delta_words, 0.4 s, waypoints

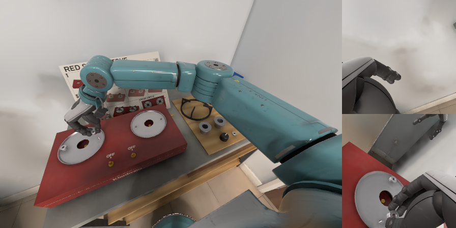R -273 326 236, 0 100 0, -99 0 -14, 11, tips 15 33 124, 24 58 126, 7 60 125. L -643 269 125, 0 100 0, 65 0 -76, 96, tips 15 12 123, 24 -102 126, 6 -107 125. Base. Head -23 46. Camera 1277, 0 72 70, 100 0 0

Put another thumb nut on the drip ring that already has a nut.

R down 10 away 1 close 11t501510497i499495498m500496499 L right 0 tipaway 0t500500500i500496498m500500500 B500500500 E501500
